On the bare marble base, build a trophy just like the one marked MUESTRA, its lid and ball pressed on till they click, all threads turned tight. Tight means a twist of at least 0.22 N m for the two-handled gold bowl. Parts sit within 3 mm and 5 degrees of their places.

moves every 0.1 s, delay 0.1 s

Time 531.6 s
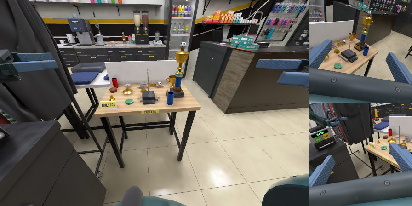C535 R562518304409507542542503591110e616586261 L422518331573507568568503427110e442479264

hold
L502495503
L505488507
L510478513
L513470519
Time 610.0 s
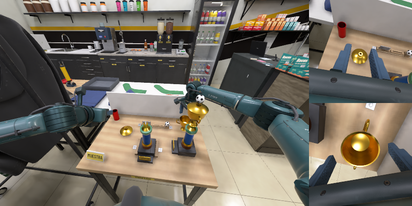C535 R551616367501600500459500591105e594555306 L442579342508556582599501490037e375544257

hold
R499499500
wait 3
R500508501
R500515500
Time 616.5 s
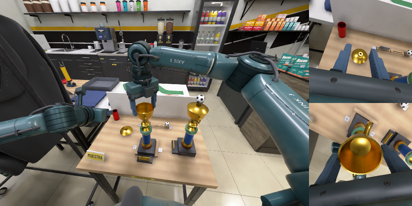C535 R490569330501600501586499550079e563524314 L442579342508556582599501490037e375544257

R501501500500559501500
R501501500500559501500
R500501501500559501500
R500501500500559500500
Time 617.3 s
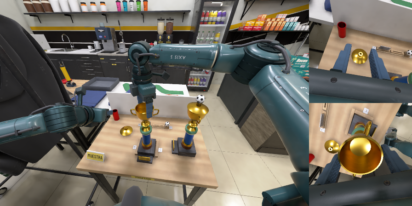C535 R490570330501600500538499408079e563516312 L442579342508556582599501490037e375544257

hold
R500501500501502500500
hold
R501501500501500500512
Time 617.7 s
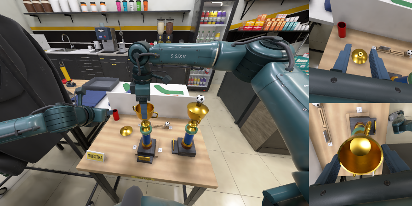C535 R490570330501600500507500400079e563515312 L442579342508556582599501490037e375544257

R501501500
hold
hold
R499499500500497500500
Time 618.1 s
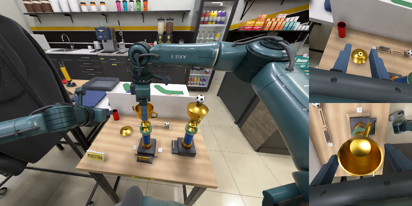C535 R490570330501600500507500400091e563515312 L442579342508556582599501490037e375544257

R500493500500488500500
R500488501500476500500
R500489501500461500500
R499495500500450500500
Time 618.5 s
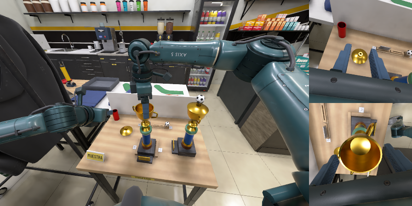C535 R490566330500600500531500405091e563515312 L442579342508556582599501490037e375544257

R499499500500445500500
R500499500500444500500
R500500500500444500500
R500500500500444500500
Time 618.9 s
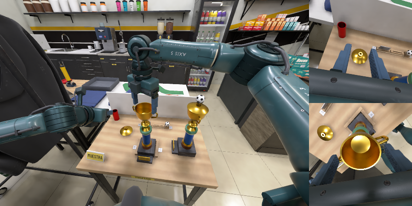C535 R490566330501600500584500446091e563518313 L442579342508556582599501490037e375544257

R500500500500444500500
R500500500500444500500
R500500500500444500500e500504501
R500500500500444500500
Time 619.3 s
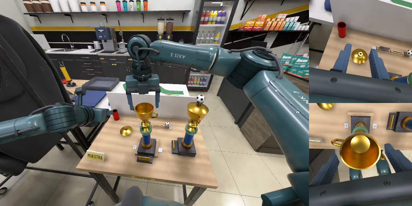C535 R490566330501600500597499524091e562522314 L442579342508556582599501490037e375544257

R500500500500444500500
R500501500500444500500
R500500500500444500500
R500500500500444500500
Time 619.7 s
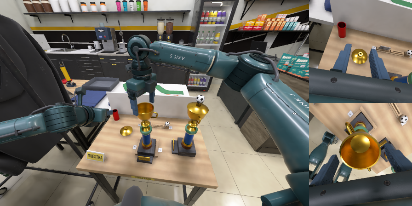C535 R490566330501600500549499587091e562524314 L442579342508556582599501490037e375544257

R500500500500444500500
R500500500500444500500
R500500500500443500500e500500500
R500500500500444500500e502492498
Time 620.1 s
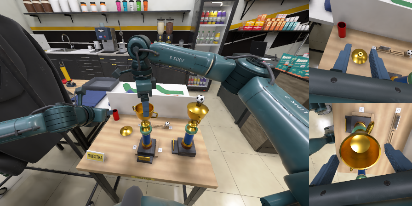C535 R490566330501600501470500595091e561526315 L442579342508556582599501490037e375544257

R500500500500444500500
R500500500500444500500
R500500500500443500500
R500500500500444500500
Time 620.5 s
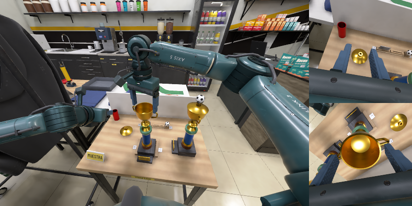C535 R490566330501600501410500543091e562526315 L442579342508556582599501490037e375544257

R500500500500444500500e501496499
R500500500500444500500e501491498
R500499500500444500500
R500501500500444500500
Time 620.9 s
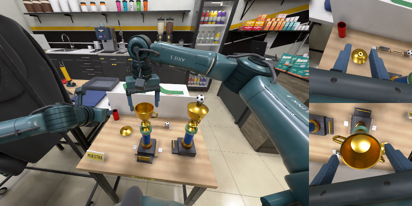C535 R490566330500600501407501464091e562525315 L442579342508556582599501490037e375544257

R500507500500447499500
R500511500500454500500
R500509500500471500500
R500506500500489500476
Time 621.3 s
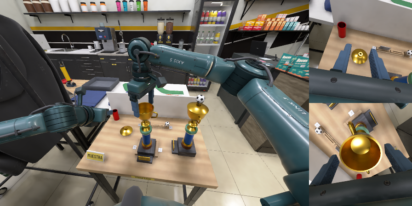C535 R490568330500600500457500410091e562528315 L442579342508556582599501490037e375544257

hold
hold
hold
hold
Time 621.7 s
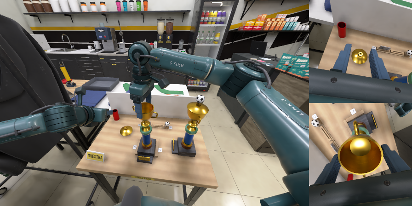C535 R490569330500600500466500406080e562529316 L442579342508556582599501490037e375544257

hold
R500500501500523500500
R501500501500547500500e501493499
R501501501500558500500
R501501501500557500500
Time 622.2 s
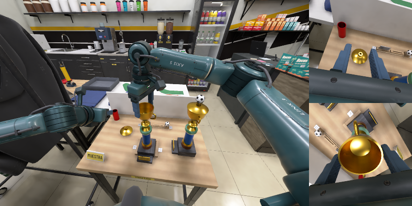C535 R490569330500600500438500422080e562528315 L442579342508556582599501490037e375544257

R501501501500557500500
R501501501500558500500
R501501501500558500500
R501501501500558500500e501492498
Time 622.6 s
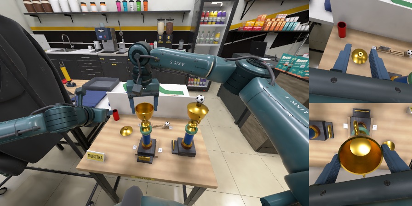C535 R490570330501600501400501494080e563526315 L442579342508556582599501490037e375544257

R501501501500558500500
R501501501500557500500
R501501501500557499500
R502501501500558499500
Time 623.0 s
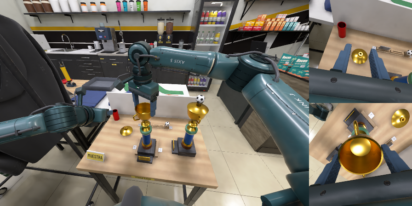C535 R490570330501600500436500577080e563523314 L442579342508556582599501490037e375544257

R502501501500558500500
R502501501500558500500e501490497
R501501501500558500500
R501501501500558500500
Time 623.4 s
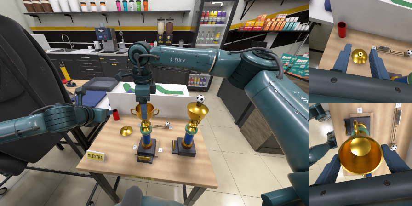C535 R490570330501600500504500600080e563520313 L442579342508556582599501490037e375544257

R501501501500558500500
R502501501500558500500
R502501501500557499500
R501500501500557499500
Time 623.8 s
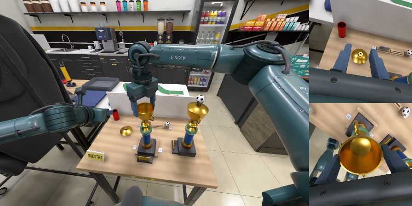C535 R490570330501600500577499564080e563517312 L442579342508556582599501490037e375544257

R501500501500558499500e499487495
R502500501500558500500
R502500500500559500500
R501500501500558499500
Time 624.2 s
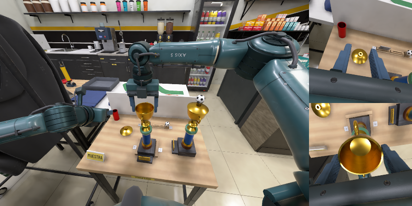C535 R490570330500600500597500476080e563512310 L442579342508556582599501490037e375544257

R501500501500558499500
R501500500500557499500
R501500500500558499500
R501500501500554499500
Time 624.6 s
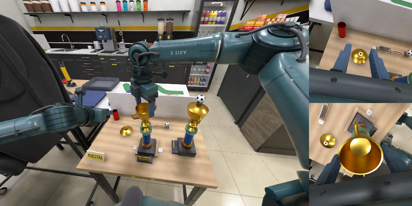C535 R490570330501600500555500417080e562508309 L442579342508556582599501490037e375544257

R501500501500535500500
hold
R502500500500502500500
hold
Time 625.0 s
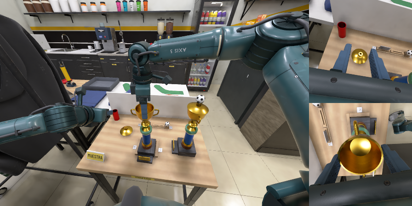C535 R490570330501600500507500400080e561505307 L442579342508556582599501490037e375544257

R501500501500500500512
hold
R500499500500497500500
R499494499500487500500
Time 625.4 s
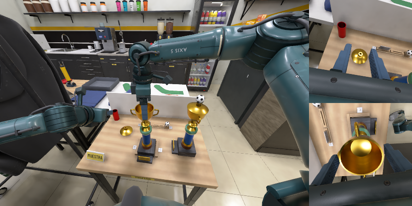C535 R491570330501600500506500400092e562505307 L442579342508556582599501490037e375544257

R498489499500476500500
R499490500500461500500
R499495500500449500500
R500499500500444500500e501508504
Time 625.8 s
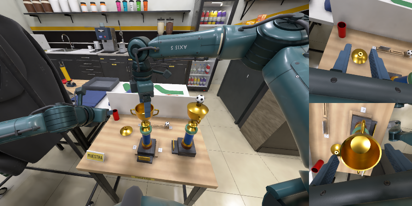C535 R490566330500600500539500408092e562506308 L442579342508556582599501490037e375544257

R500500501500443500500
R500500500500443500500
R500500500500443500500
R500500500500442500500
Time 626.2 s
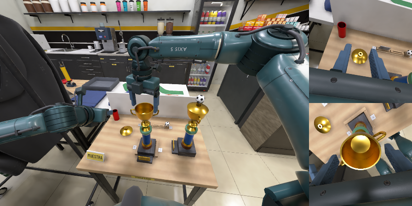C535 R490566330501600500594499466092e562511310 L442579342508556582599501490037e375544257

R500500500501442500500
R500500500501443500500
R500500500500443500500
R500501500500443500500e501506502
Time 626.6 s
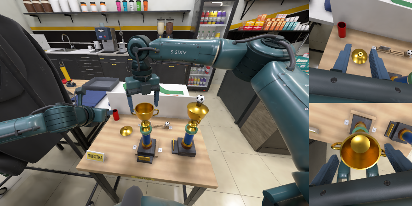C535 R490566330501600501583499555092e563516312 L442579342508556582599501490037e375544257

R500500500500443500500
R500500500500443500500
R499500500500442500500
R500500500500443500500
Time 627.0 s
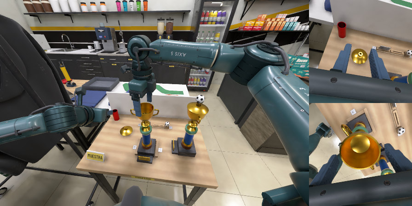C535 R490566330501600500525499597092e563518313 L442579342508556582599501490037e375544257

R500500500500443500500
R500500500500443500500
R500500500500443500500
R500500500500443500500e499504501
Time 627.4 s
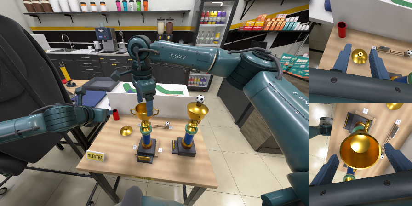C535 R490566330500600501437500578092e562523314 L442579342508556582599501490037e375544257

R500500500500443499500
R500500500500443500500
R500500500500443500500
R500501500500442500500
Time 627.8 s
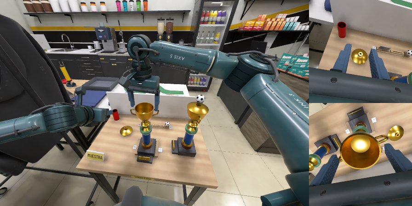C535 R490566330501600500401501517092e562524315 L442579342508556582599501490037e375544257

R500500500500443500500
R500500500500443500500
R500501500500444500500e499503501
R500506500500451500500
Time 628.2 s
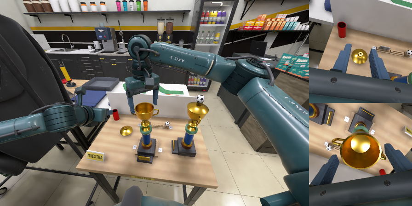C535 R490566330500600500421500438092e562527315 L442579342508556582599501490037e375544257

R500510500500463500500
R500510500500479500500
R500506500500492500476
hold
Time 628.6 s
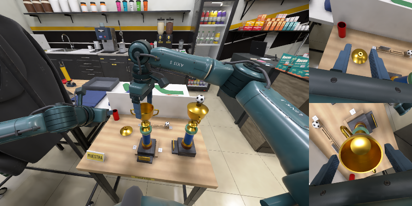C535 R490569330500600500465500406092e562530316 L442579342508556582599501490037e375544257

hold
R500500500
hold
hold
R501500500500524500500
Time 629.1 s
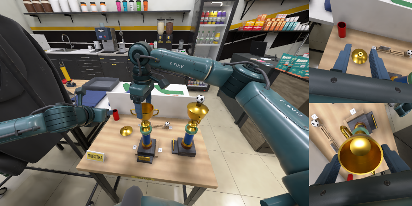C535 R490570330500600500466500406080e562530316 L442579342508556582599501490037e375544257

R501501500500547500500
R501501501500557499500
R501501501500557499500
R501501501500557499500
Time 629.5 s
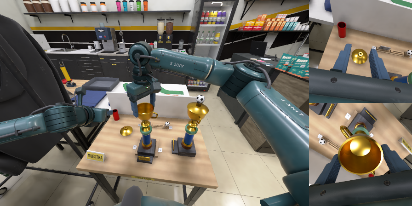C535 R490570330500600500417500445080e562529316 L442579342508556582599501490037e375544257

R501501501501558499500e502492498
R501501501501558499500
R501501501500558499500
R501501501500557500500
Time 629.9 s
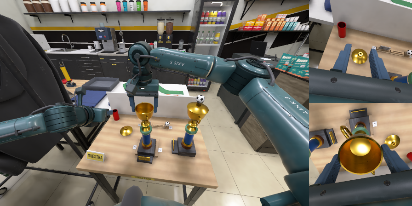C535 R490570330500600501401500515080e563527315 L442579342508556582599501490037e375544257

R501501501500558499500
R501501501500558499500
R501501500500557500500
R501501500500558500500e501491498
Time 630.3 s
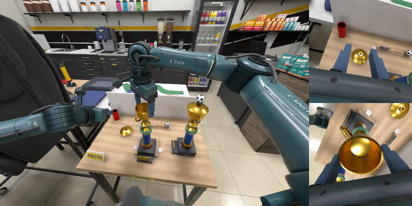C535 R490570330501600501453500589080e563524315 L442579342508556582599501490037e375544257

R501501501500558500500
R501501501500558500500
R502501501500558500500
R502501501500558500500
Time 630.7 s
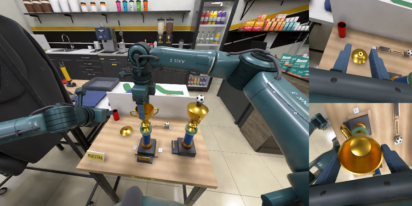C535 R490570330501600501525499597080e563522314 L442579342508556582599501490037e375545257

R501501501500558500500
R501501501500558500500e501489496
R501501501500558500500
R501501500500558500500
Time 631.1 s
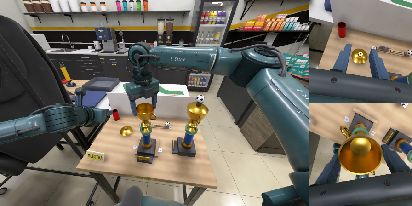C535 R490570330501600500589499546080e563518313 L442579342508556582599501490037e375544257

R501501501500558500500
R501501501500557500500
R501501501500557500500
R501500501500558500500
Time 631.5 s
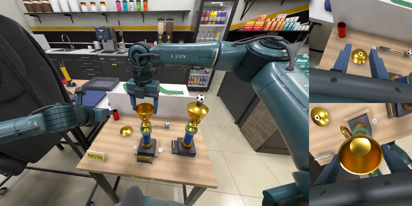C535 R490570330501600500594499466080e563514312 L442579342508556582599501490037e375544257

R501500501500558499500
R501500501500558499500
R501500500500554500500e498487494
R501500500500534500500
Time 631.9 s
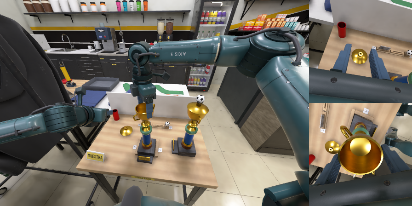C535 R490570330501600500527500404080e562509309 L442579342508556582599501490037e375544257

R501500501500513500500
hold
hold
R501500500500500500512
